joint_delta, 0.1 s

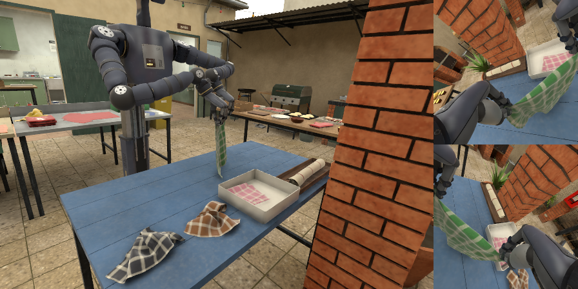R joints 48 15 -62 101 31 -80 34, 513 44 303, -3 -2 -100, 84 55 -4, 0, tips 15 42 124, 21 52 126, 6 51 125, -13 47 122, -28 49 109. L joints 61 61 -87 135 30 -87 96, 420 231 302, -4 -1 -100, -94 -33 4, 0, tips 15 -42 124, 22 -53 126, 5 -51 125, -13 -47 122, -27 -49 109. Torso joints 923. Base. Camera 1105 -740 529, -57 75 -32, 79 62 4

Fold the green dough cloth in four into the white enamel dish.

R477525497550499475515500t506539477i497476488m499489494r500500500l500500500 L475490492531486475531500t506463478i496526487m500512494r500499500l500499500 B500500500
